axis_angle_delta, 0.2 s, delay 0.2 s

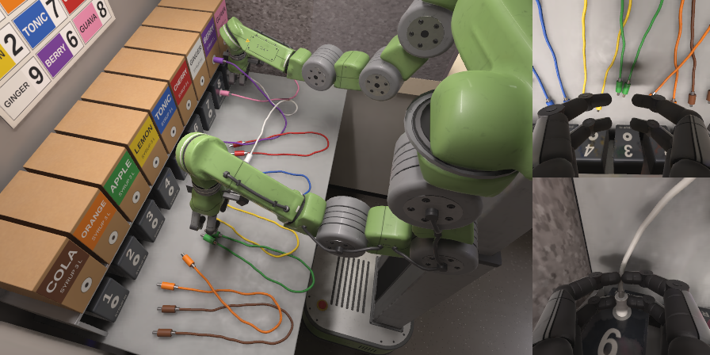R 623 -449 901, 13 -34 -93, 0 94 -35, 0, tips 18 -8 130, 18 8 130, -18 14 130, -18 -14 130. L 480 179 998, 10 0 -99, 0 100 0, 24, tips 18 20 131, 18 -20 131, -18 -20 131, -18 20 131. Base. Camera 221 503 1721, 19 -53 -83, -96 -27 -4

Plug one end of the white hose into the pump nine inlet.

right position: -0.2 0.0 0.1; rotation: -0.25 -0.74 0.62 0.1; gripper: 2.2; thumb: 0.0 -1.3 0.1; index: 0.0 1.3 0.1; middle: 0.0 0.7 0.0; ring: 0.0 -0.6 0.0
left position: 0.0 0.0 0.0; gripper: 2.4; thumb: 0.0 0.0 0.0; index: 0.0 0.0 0.0; middle: 0.0 0.0 0.0; ring: 0.0 0.0 -0.1
base: 0.0 0.0 0.0
